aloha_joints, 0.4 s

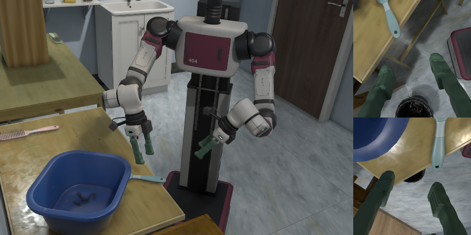R joints 51 13 64 -149 105 -65, 553 -95 140, 8 27 -96, -98 17 -4, 49. L joints 32 16 90 -126 107 -64, 452 78 142, 3 -57 -82, -100 -2 -2, 50. Torso joints 710. Camera 1482 229 850, -84 -20 -50, -27 96 6
[0.557, 0.271, 1.572, -2.197, 1.871, -1.112, 0.50, 0.895, 0.226, 1.120, -2.597, 1.839, -1.138, 0.49, 0.710]

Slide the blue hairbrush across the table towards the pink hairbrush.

[0.557, 0.271, 1.572, -2.197, 1.871, -1.111, 0.50, 0.798, 0.126, 1.173, -2.703, 1.891, -1.401, 0.49, 0.710]
